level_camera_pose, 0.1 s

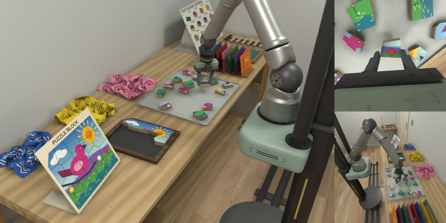R 197 789 1528, 0 100 0, 98 0 22, 51. Base. Camera 1651, 1 53 85, 100 -1 0
R549697632500600500598500522051 B500500500

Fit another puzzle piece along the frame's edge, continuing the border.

R543696620500600500599500515048
